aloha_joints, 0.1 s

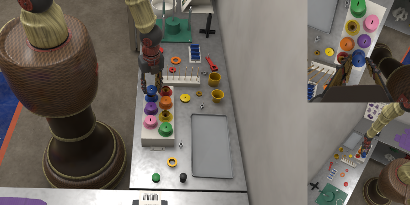R joints 17 14 43 104 0 19 51, 450 -127 134, 0 0 -100, -93 -36 0, 45. Torso joints 357. Camera 474 -974 1093, -1 62 -78, 100 1 0
[0.297, 0.248, 0.748, 1.822, 0.008, 0.324, 0.894, 0.34, 0.357]

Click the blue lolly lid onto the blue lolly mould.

[0.299, 0.264, 0.760, 1.815, -0.006, 0.300, 0.909, 0.28, 0.357]
